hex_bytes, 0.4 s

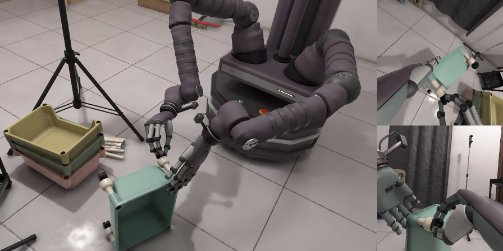R -12 705 708, 9 62 -78, -63 -57 -53, 15, tips 13 26 139, 22 55 139, 6 57 139, -9 37 57, -23 36 52. L 5 685 688, -75 49 44, 1 -65 76, 29, tips 61 -118 83, 27 -157 112, 4 -167 120, -18 -159 114, -41 -136 96. Camera 1024, 7 63 77, 99 -11 0

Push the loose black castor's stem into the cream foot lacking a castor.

7D87FD7DC800800800FED8008008008008008008008008008008008008008008007F679677E8148087F3C568008008008097F97F98007D57C8800800800800800800
